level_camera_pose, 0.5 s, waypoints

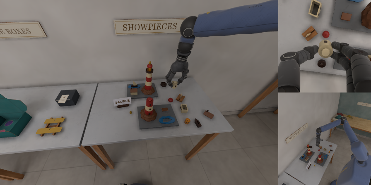R 253 481 600, 1 100 1, -98 1 -20, 31, tips 0 -27 176, 15 27 178, -15 25 178. Base. Camera 650, 0 69 72, 100 0 0
R563620400501600501402501480031t500500500i500500500m500500500 B500500500

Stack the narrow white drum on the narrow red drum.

R525606373500600500401500489016t500507498i500494499m500495499
